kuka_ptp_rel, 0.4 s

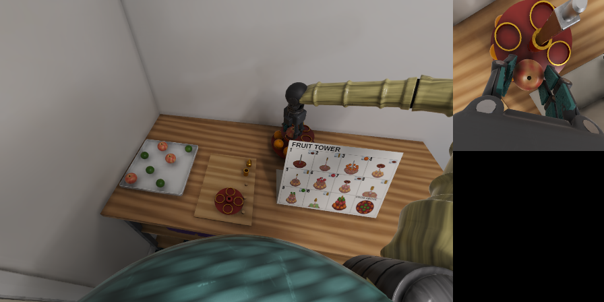R joints 108 64 53 106 77 73 111, 712 -474 180, 10 -24 -97, -92 -40 0, 52. Torso joints 775. Base. Head -13 50. Camera 126 -18 819, 63 -14 -76, -22 -98 0

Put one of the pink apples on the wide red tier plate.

PTP_REL {A1 -0.24, A2 -0.10, A3 -0.10, A4 -0.13, A5 -0.13, A6 -0.29, A7 0.08}
GRIP(48.1)
